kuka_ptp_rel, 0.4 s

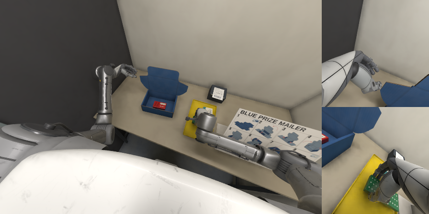R joints 32 40 -75 118 1 -84 91, 512 -118 832, 2 0 -100, 100 -8 2, 51, tips 13 17 134, 24 83 136, 7 84 135, -11 81 131. L joints 16 17 23 103 48 -72 33, 669 379 982, 32 -75 -58, -92 -39 0, 30, tips 15 -28 134, 25 -74 135, 6 -74 135, -11 -74 131. Torso joints 813. Base. Head 16 57. Camera 123 21 1498, 53 16 -84, 28 -96 0

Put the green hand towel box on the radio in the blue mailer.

R: PTP_REL {A1 0.44, A2 0.34, A3 0.54, A4 1.30, A5 0.80, A6 -1.10, A7 -0.34}
R: GRIP(35.9)
R: SET_ring({ring_x 0.0, ring_y -1.6, ring_z -0.7})
L: PTP_REL {A1 -0.04, A2 -0.03, A3 0.00, A4 -0.07, A5 0.02, A6 0.08, A7 -0.10}
L: GRIP(29.9)
SET_torso({t1 0.9})
